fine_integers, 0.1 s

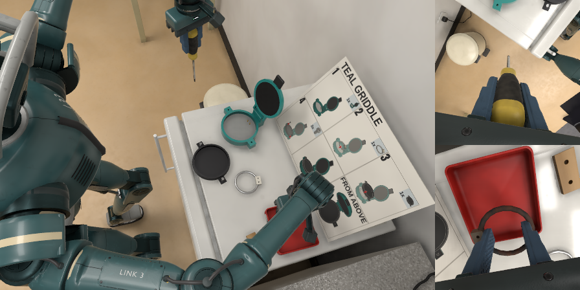R 600 -214 917, -1 0 -100, -100 -2 1, 38. L 425 243 1112, 0 -1 -100, -91 -40 0, 29. Base. Camera 328 -354 1743, 14 41 -90, 97 -23 4
59960,-21384,91653,22389,-21962,-82,3793,42529,24263,111239,26252,-17109,101,2884,0,0,0

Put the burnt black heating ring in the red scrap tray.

60172,-23345,90504,22307,-22098,100,4634,42523,24260,111269,26252,-17107,104,44,-8,-16,-1
